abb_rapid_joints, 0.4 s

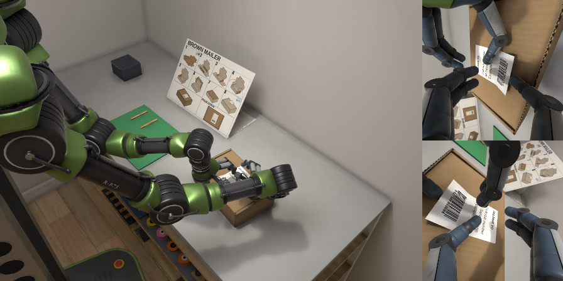R joints 8 32 56 31 -111 -58, 635 -121 908, 15 89 -44, 67 23 71, 38, tips 0 -27 145, 12 28 147, -12 28 146. L joints -42 22 83 -3 -103 49, 571 -111 914, 69 10 -72, -71 -10 -69, 50, tips 0 37 145, 12 -31 146, -12 -30 147. Torso joints 661. Base. Camera 153 -814 1839, 34 65 -68, 89 -46 0
T_ROB_R: MoveAbsJ [8.0,31.9,56.5,30.8,-111.1,-58.2], vmax, fine, tool0;
T_ROB_R: g_MoveTo 37.9;
T_ROB_R: Set_thumb [0.0,-27.2,145.4];
T_ROB_R: Set_index [11.5,27.9,146.5];
T_ROB_R: Set_middle [-11.5,27.8,146.4];
T_ROB_L: MoveAbsJ [-42.0,22.5,82.8,-3.4,-102.8,49.2], vmax, fine, tool0;
T_ROB_L: g_MoveTo 50.3;
T_ROB_L: Set_thumb [0.0,36.9,145.1];
T_ROB_L: Set_index [11.5,-30.7,146.2];
T_ROB_L: Set_middle [-11.5,-30.3,146.6];
Set_torso [660.8];
Set_base [0.0,0.0,0.0];

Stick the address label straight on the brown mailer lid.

T_ROB_R: MoveAbsJ [8.0,31.9,56.1,30.8,-110.6,-58.4], vmax, fine, tool0;
T_ROB_R: g_MoveTo 45.5;
T_ROB_R: Set_thumb [0.0,-35.2,146.4];
T_ROB_R: Set_index [11.5,28.0,146.4];
T_ROB_L: MoveAbsJ [-43.0,21.2,84.6,-3.4,-103.5,50.2], vmax, fine, tool0;
T_ROB_L: g_MoveTo 49.6;
T_ROB_L: Set_thumb [0.0,36.0,146.3];
T_ROB_L: Set_index [11.5,-30.9,146.2];
T_ROB_L: Set_middle [-11.5,-30.5,146.5];
Set_base [-0.1,-0.1,0.0];
